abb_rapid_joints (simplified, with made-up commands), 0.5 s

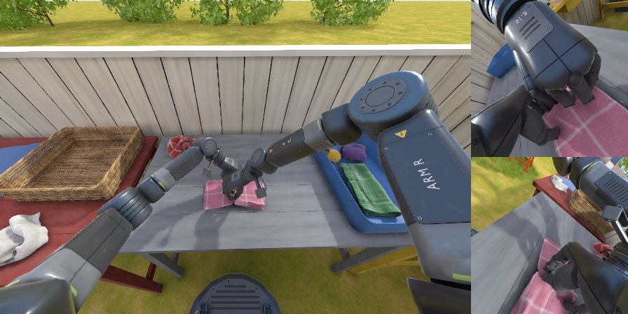R joints 109 9 -145 94 0 15 92, 424 9 821, 0 -1 -100, 1 100 -1, 0, tips 16 39 125, 22 52 126, 5 52 127, -13 47 121, -28 49 109. L joints 56 14 -55 66 78 -72 -56, 518 12 797, 0 1 -100, 2 100 1, 42, tips 15 -18 124, 21 -75 125, 4 -76 125, -12 -76 122, -28 -78 109. Torso joints 291. Base. Head 0 43. Camera 97 0 1383, 70 0 -71, 0 -100 0
T_ROB_R: MoveAbsJ [109.1,9.3,-144.9,93.8,0.4,14.6,92.4], v10, fine, tool0;
T_ROB_R: g_MoveTo 0.0;
T_ROB_R: Set_thumb [15.9,38.9,124.9];
T_ROB_R: Set_index [21.6,52.5,126.3];
T_ROB_R: Set_middle [5.0,51.5,126.8];
T_ROB_R: Set_ring [-13.0,47.2,121.3];
T_ROB_R: Set_little [-27.8,48.9,109.4];
T_ROB_L: MoveAbsJ [55.6,14.5,-55.0,65.6,77.5,-72.3,-56.2], v10, fine, tool0;
T_ROB_L: g_MoveTo 42.2;
T_ROB_L: Set_thumb [14.9,-18.3,124.3];
T_ROB_L: Set_index [20.9,-75.3,125.3];
T_ROB_L: Set_middle [3.9,-75.7,125.2];
T_ROB_L: Set_ring [-12.4,-75.9,121.5];
T_ROB_L: Set_little [-27.9,-77.9,108.9];
Set_torso [290.9];
Set_base [0.0,0.0,0.0];
Set_head [0.0,43.0];

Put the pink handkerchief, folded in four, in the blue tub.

T_ROB_R: MoveAbsJ [109.0,9.3,-144.9,93.7,0.4,14.8,92.4], v10, fine, tool0;
T_ROB_R: Set_thumb [19.6,75.3,105.5];
T_ROB_R: Set_index [18.7,29.6,115.3];
T_ROB_R: Set_middle [5.0,38.8,120.0];
T_ROB_R: Set_ring [-12.9,47.7,121.1];
T_ROB_R: Set_little [-27.7,49.4,109.4];
T_ROB_L: MoveAbsJ [55.3,14.2,-54.9,64.9,77.6,-71.8,-57.0], v10, fine, tool0;
T_ROB_L: g_MoveTo 36.6;
T_ROB_L: Set_thumb [14.9,-23.1,124.3];
T_ROB_L: Set_index [20.9,-70.3,125.1];
T_ROB_L: Set_middle [4.0,-70.7,125.7];
T_ROB_L: Set_ring [-12.4,-70.9,121.6];
T_ROB_L: Set_little [-27.9,-71.9,108.9];
Set_base [0.0,0.1,0.0];
